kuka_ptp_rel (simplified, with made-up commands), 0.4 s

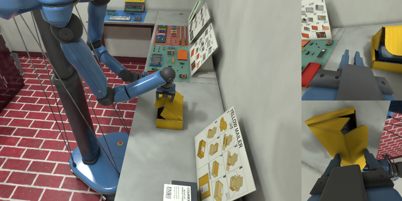R joints -19 9 102 19 -107 117, 451 -16 960, -5 31 -95, -100 2 6, 74. L joints -36 -30 105 -75 -49 70, 400 188 916, 90 26 -35, 13 -93 -35, 20. Torso joints 781. Base. Camera 479 -954 1773, -9 74 -66, 99 11 0

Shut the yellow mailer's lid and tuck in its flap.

R: PTP_REL {A1 -0.01, A2 0.03, A3 -0.05, A4 -0.01, A5 0.01, A6 0.01}
L: PTP_REL {A1 8.59, A2 8.77, A3 5.74, A4 28.50, A5 -14.91, A6 -45.69}
L: GRIP(60.0)
